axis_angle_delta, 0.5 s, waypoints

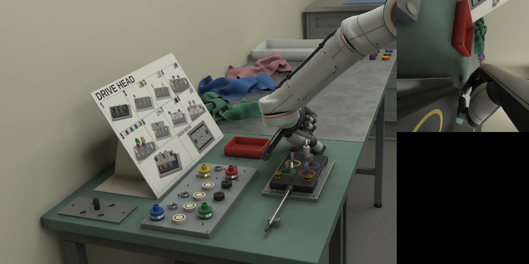R 338 -529 7, -67 -33 -67, 44 -90 1, 0, tips 24 50 154, 26 81 156, 9 62 97, -14 57 87, -30 57 79. Base. Camera 444 875 599, 15 -93 -35, -99 -12 -9

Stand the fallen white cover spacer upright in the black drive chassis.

position: 0.0 0.1 0.4; rotation: 0.45 -0.89 0.00 11.4; gripper: 0.0; thumb: 0.1 0.4 -0.2; index: 0.1 -0.4 -0.2; middle: 0.0 0.1 -0.6; ring: 0.0 0.1 -0.6; little: 0.0 0.2 -0.5
base: 0.0 0.0 0.0
